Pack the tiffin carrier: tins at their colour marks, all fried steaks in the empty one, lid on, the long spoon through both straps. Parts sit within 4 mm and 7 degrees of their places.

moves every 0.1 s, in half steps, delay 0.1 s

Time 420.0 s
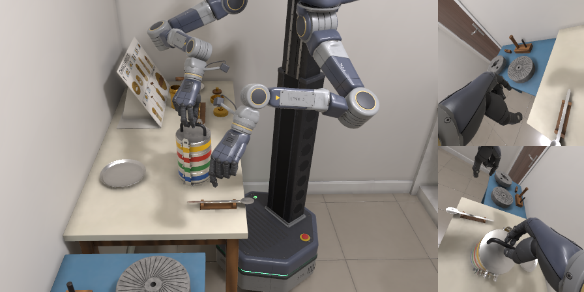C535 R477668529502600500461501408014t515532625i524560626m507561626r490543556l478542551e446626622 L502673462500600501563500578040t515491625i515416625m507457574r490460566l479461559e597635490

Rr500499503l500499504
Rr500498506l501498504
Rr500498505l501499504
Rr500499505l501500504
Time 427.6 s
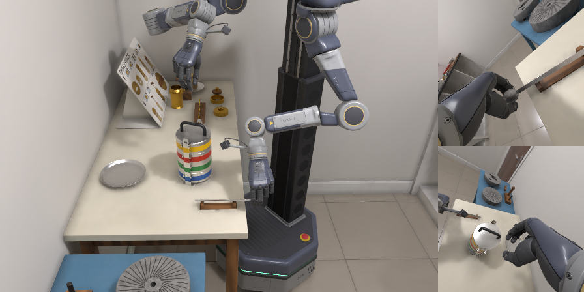C535 R477642547500600499452499412025t515526625i524567626m507566626r490540566l479539560e441614629 L530717486509599494499506600008t515467624i524441625m506449624r490459561l479460555e603655515

Lt500504500i500496500m500495500
Lt500505500i500495500m500495500
Lt500512501i500488501m500482501r500500502l500500502
Lt500512501i500489501m500481501r500501503l500501502
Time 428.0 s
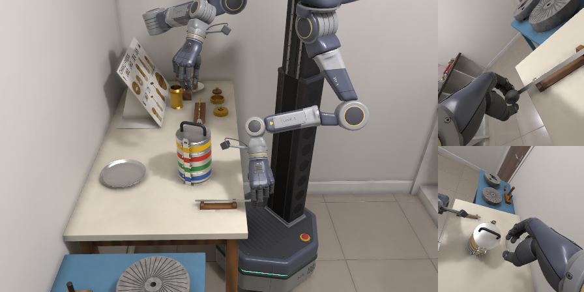C535 R476642547500600499452499412025t515526625i524567626m507566626r490540566l479539560e441614629 L530717486509599494499506600024t515475624i524433625m506439625r490459562l479460556e603655515

Lt500508500i500492500r500501503l500501503
Lt500502500r500500502
L497498501r500500502
L478496500i500499500l501500501
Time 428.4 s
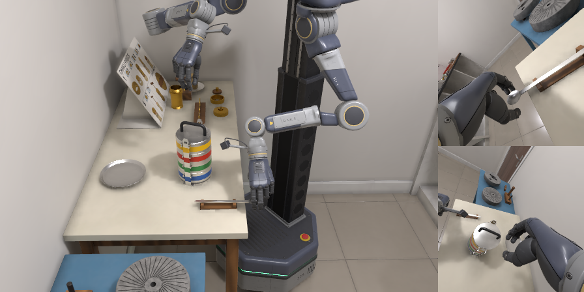C535 R476642547500600499452499412025t515526625i524567626m507566626r490540566l479539560e441614629 L529717486509599494499506600042t515482624i524426625m506425626r490460565l478461559e603655515

L459494500
L452492502
L458490502t500495500i500504500m500505500
L472492504t500489500i500510500
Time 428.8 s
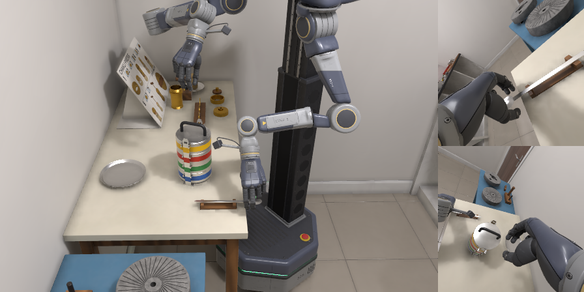C535 R476643547500600499452499412025t515526625i524567626m507566626r490540566l479539560e441614629 L521716485509599494499506600042t515482625i524425625m506425626r490460566l479461559e594659517

L490496503t500495500i500507500m500505500
Lt500495500i500505500m500505500
L502498501t500499500i499500500m500503500
Lt500495499i499502500m500502499r500500499l500500499
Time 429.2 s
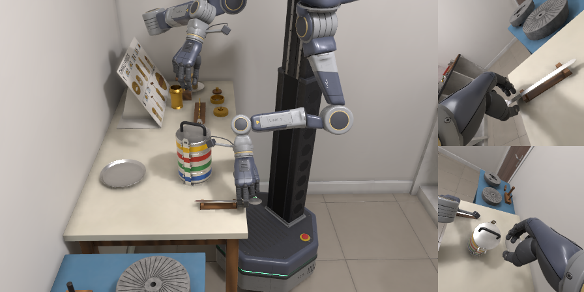C535 R477642547500600499452499412025t515526625i524567626m507566626r490540566l479539560e441614629 L518715486509599494499506600026t515474625i524434625m506432626r490460566l479461559e592660517

R501500503 Lt500498500i500502500m500502500r499500500l500500501
Lt500496499m500502499l499500500
L504500502500502500500t500500501m500502500r500500501l500500501
L506502502500504500500t500497499i500502499r500500499l500500499
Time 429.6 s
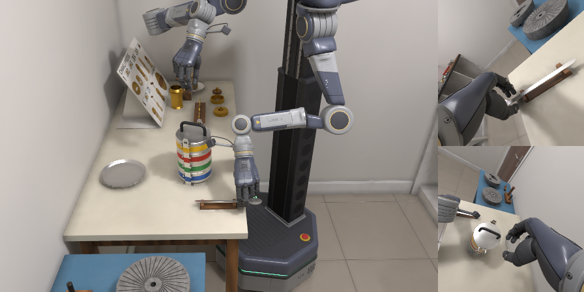C535 R476643548500600499452499412025t515526625i524567626m507566626r490540566l479539560e441614629 L518715486509599494499506600020t515470624i524436625m506435625r490460566l478461559e593660517

L506502502t500499500i500503500m500502500r501500500l501500500
Lt500496500i500504500m500504500
Lr500500501
Lt500496500i500504500m500504500
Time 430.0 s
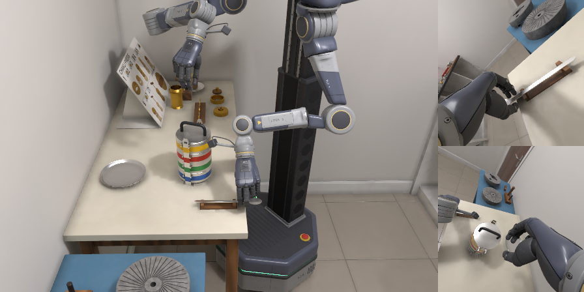C535 R477643548500600499452499412025t515526625i524567626m507566626r490540566l479539560e441614629 L519716486509599494501506600014t515467624i524439625m506438625r491460566l479461559e593659517

Lt500496500i500504500m500504500
Lt500496500i500504500m500504500
Lt500496500m500504500
Lt500501500i500499500m500505500
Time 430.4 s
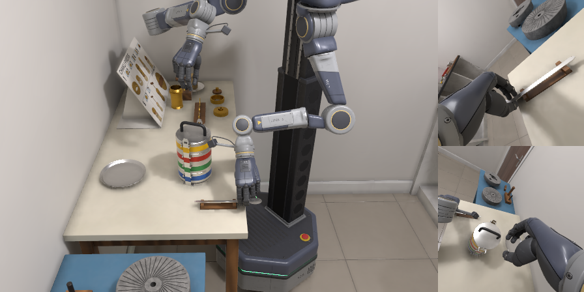C535 R476643548500600499452499412025t515526625i524567626m507566626r490540566l479539560e441614629 L519716486509599494501506600007t515464625i524442625m506442625r490460566l479461560e593659517

Lt500496498i499502499m500501499r500500499
Lt501490497i499504499m500502498r500500498l500500498
Lt501485495i499506498m500503497r500500497l500500497
Li499506498m500505498r500500497
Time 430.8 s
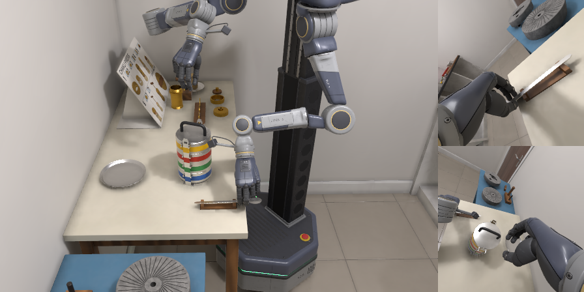C535 R477643548500600499452499412025t515526625i524567626m507566626r490540566l479539560e441614629 L519716486509599494501506600005t515463624i524443625m506443625r490460565l479461558e593659517

Lt501488496i499507498r500500497l501499497
Lr500500497
Lm499506497r500500497l501499498
Lr500500497l500500498
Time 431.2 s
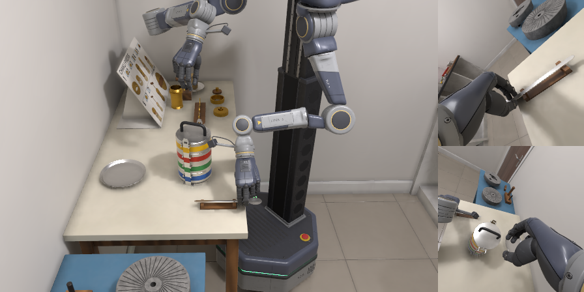C535 R477643547500600499452499412025t515526625i524567626m507566626r490540566l479539560e441614629 L519716486509599494501506600005t515462624i524443626m506443625r490460561l479460555e593659517

hold
Lm500505498r500499497l500500498
hold
hold
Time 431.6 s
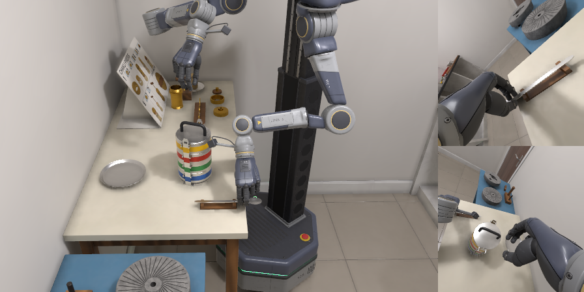C535 R477643548500600499452499412025t515526625i524567626m507566626r490540566l479539560e441614629 L519716486509599494501506600005t515462624i524443626m506443625r490459557l479460552e593659517

Lr499499499l500499499
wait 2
R493502501497498501500 L502486501r500498499l500499499e501494492
R478508500495494502500 L502468501e503494488
R460518499490490504500 L501440503e501494487
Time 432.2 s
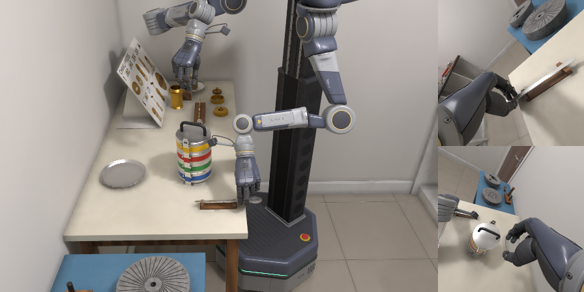C535 R474643547499600498454497411025t515526625i524567626m507566626r490540566l479539560e441616632 L519713486509599494501506600005t515462624i524443626m506443625r490457556l478458551e594658515

R443526496487486505500 L499416502
R428532496482482506500 L499398502
R418536494480480507500e528534589 L501392503500502500500
R422534494479480509500e528524574 L496390500500506500500
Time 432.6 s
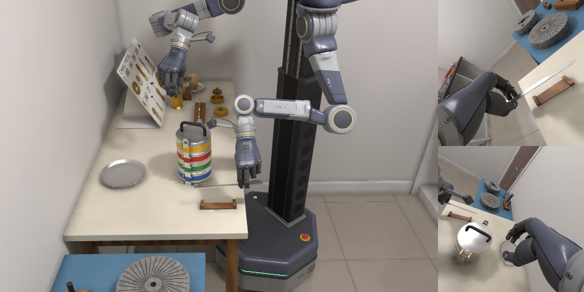C535 R459650545496599485466485407025t515526625i524567626m507566626r490540566l479539560e445623650 L519692486509599494502506600005t515462624i524443626m506443625r490457556l478458551e592657512

R435530495484482508500 L488394497500514500500
R454522496488488504500 L476414495500524500500e473474454
R473512498492494503500 L466436493500532500500e480470455
R489504500 L461456490501536503500e487472462
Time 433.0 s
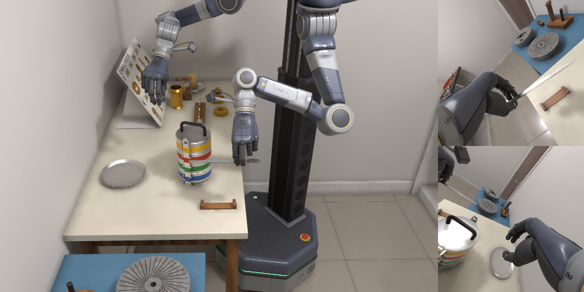C535 R448655544494597476476475406025t515526625i524567626m507566626r490540566l479539560e449625658 L513673485508599493518506598005t515462624i524443626m506443625r490457556l478458551e587652503

L461470490501538503500
R502498501 L462480493499538502500
L462486493499536502500
L460488492502536501500
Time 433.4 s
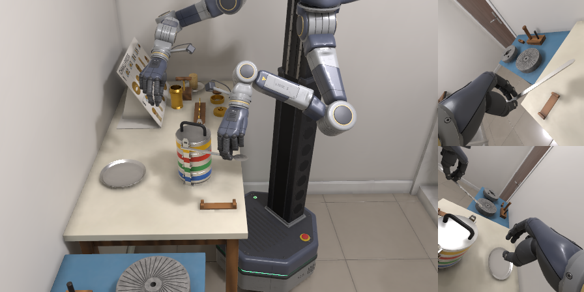C535 R447656543493597475476475406025t515526625i524567626m507566626r490540566l479539560e449625658 L504668482504600491545506589005t515462624i524443626m506443625r490457556l478458551e586648498

L460490492502538501500
L460490492499538502500e502478479
L463492491499536502500e502476479
L463490491501536503500
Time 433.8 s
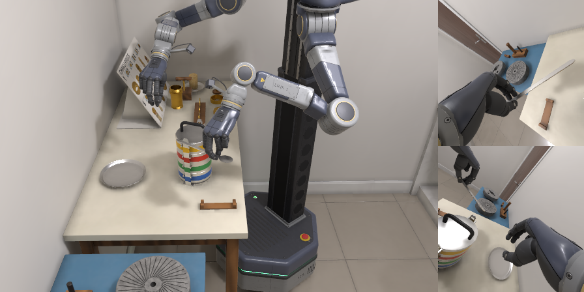C535 R447656543493597475476475406025t515526625i524567626m507566626r490540566l479539560e449625658 L495666480502600491568505573005t515462624i524443626m506443625r490457556l478458551e586643493

L460490492501538503500
L460490492501538503500
L460490492501538503500
L460490492499538502500t502489497i498507497
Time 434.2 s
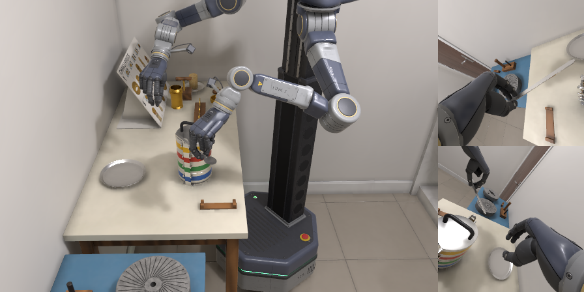C535 R447656543493597475476475406025t515526625i524567626m507566626r490540566l479539560e449625658 L485664478499600492586505550005t515462624i524443626m506443625r490457556l478458551e584638489

L460490492499536502500
L462490493502536501500
L463490491502538501500
L460490492501538503500e473470480
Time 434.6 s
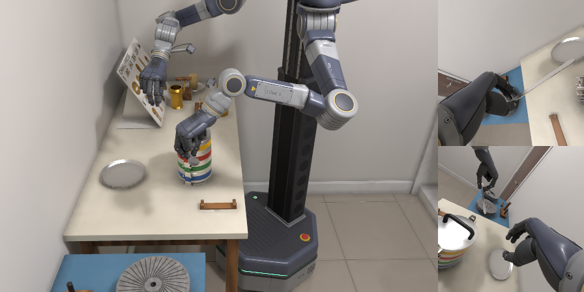C535 R447656543493597475476475406025t515526625i524567626m507566626r490540566l479539560e449625658 L476663476496600494597505524005t516463625i523443625m506443625r490457556l478458551e579633485

L460490492499538502500
L460490492499538502500
L462490493501536503500
L462490493502536501500
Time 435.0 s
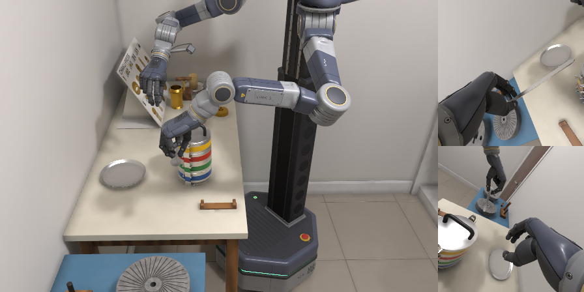C535 R447656543493597475476475406025t515526625i524567626m507566626r490540566l479539560e449625658 L467661474494600495600506496005t516463625i523443625m506443625r490457556l478458551e571627482

L462494493500538500500
L461508490499538502500t501488496
L464526492499534502500
L477552497499522502500
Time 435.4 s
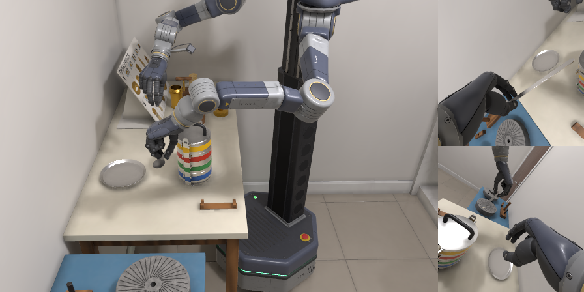C535 R447656543493597475476475406025t515526625i524567626m507566626r490540566l479539560e449625658 L458663472492600498595507469005t515463625i523443625m506443625r490457556l478458551e559625483

L491570501500510500500
L500560500e490518513
L502538501
L504518502
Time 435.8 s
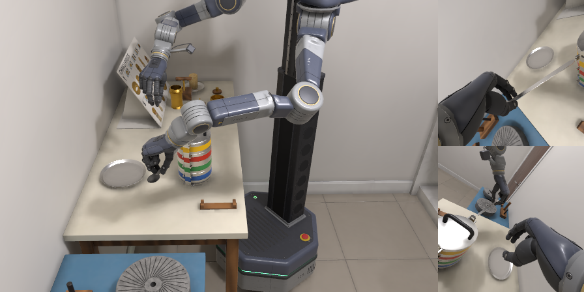C535 R447656543493597475476475406025t515526625i524567626m507566626r490540566l479539560e449625658 L456675472492600499593507464005t515463625i523443625m506443625r490457556l478458551e557629485

hold
hold
hold
L511498511503500499500
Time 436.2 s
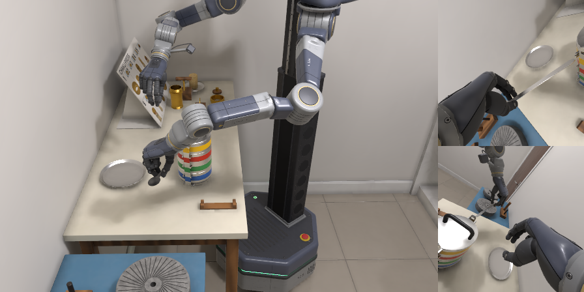C535 R447656543493597475476475406025t515526625i524567626m507566626r490540566l479539560e449625658 L457676472492600498593507464005t515463625i523443625m506443625r490457556l478458551e557629486

L516498519503498499500
L514498514503498499500
L508498507
L504498506
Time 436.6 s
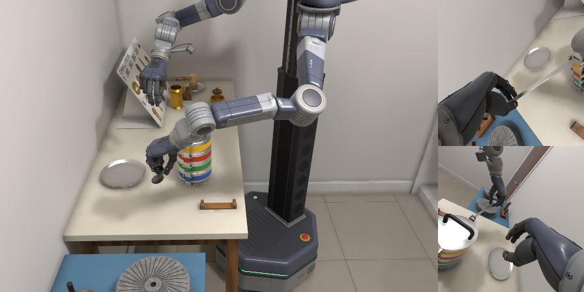C535 R447656543493597475476475406025t515526625i524567626m507566626r490540566l479539560e449625658 L459676474493600500594506465005t515463625i523443625m506443625r490457556l478458551e559630486

L504498510
L504498512
L506498511
hold
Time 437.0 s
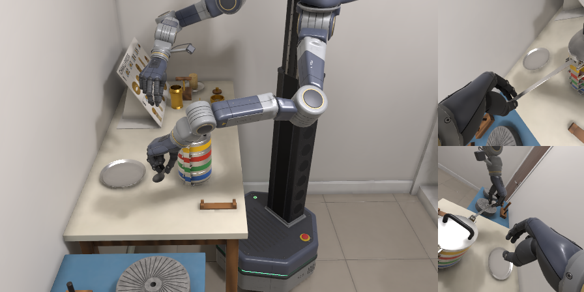C535 R447656543493597475476475406025t515526625i524567626m507566626r490540566l479539560e449625658 L459676476493600500594506465005t515463625i523443625m506443625r490457556l478458551e560631486

L503498503
hold
hold
L505498513
L510498523
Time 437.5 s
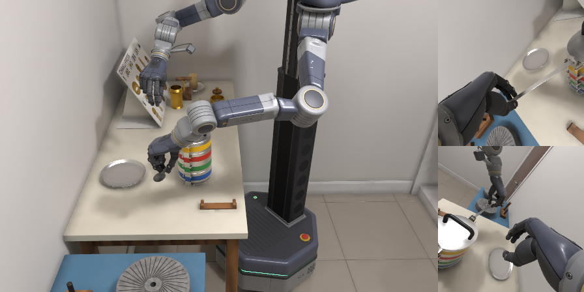C535 R447656543493597475476475406025t515526625i524567626m507566626r490540566l479539560e449625658 L460676477493600500594506465005t515463625i523443625m506443625r490457556l478458551e561632486

L514498534
L516498539e520508499
L517498544e520506499
L517498544
